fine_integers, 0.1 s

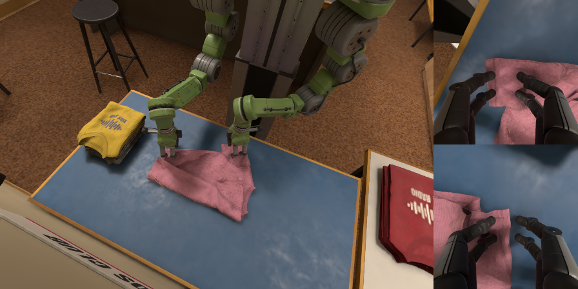R 404 -218 839, -1 0 -100, -93 -37 1, 33, tips 19 -24 147, 18 25 146, -18 24 147, -18 -24 146. L 282 20 838, 0 0 -100, 82 57 0, 35, tips 18 26 147, 18 -26 147, -18 -26 147, -18 26 147. Base. Camera 763 94 1615, -51 -17 -85, -40 91 6
40422,-21765,83905,25968,-17538,-47,3295,1869,-2444,14659,1842,2451,14632,-1842,2418,14675,-1842,-2409,14629,28192,2024,83800,-14535,-27839,53,3548,1838,2569,14677,1842,-2578,14672,-1842,-2575,14684,-1842,2605,14686,0,0,0

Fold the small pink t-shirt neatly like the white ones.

40437,-21704,83800,25966,-17542,-50,3346,1867,-2464,14683,1842,2486,14641,-1842,2453,14684,-1842,-2422,14653,28188,1951,83655,-14548,-27835,53,3562,1837,2579,14676,1842,-2560,14667,-1842,-2559,14678,-1842,2651,14680,-12,-4,-1
